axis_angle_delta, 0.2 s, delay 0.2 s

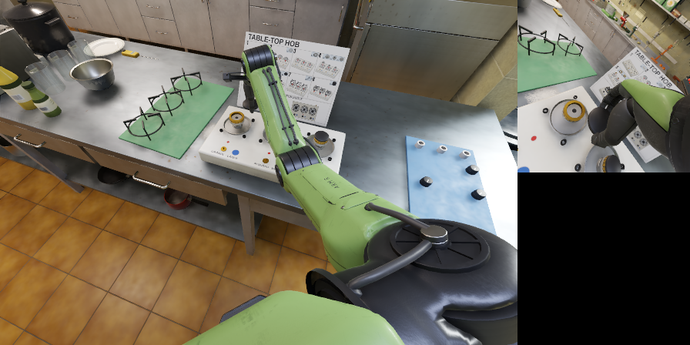R 708 -286 189, 0 0 -100, 94 -33 0, 51, tips 14 11 124, 23 77 125, 6 77 126, -10 43 56. Base. Head -26 54. Camera 121 -32 671, 52 -25 -82, -44 -90 0

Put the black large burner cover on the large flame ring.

position: -0.4 -0.1 0.3; rotation: 0.16 -0.99 0.03 0.2; gripper: 3.7; thumb: 0.1 1.6 -0.2; index: -0.1 -0.8 -0.1; middle: 0.0 -0.8 -0.3; ring: 0.0 0.0 0.0
base: 2.9 0.1 4.4
head: 0.1 0.0
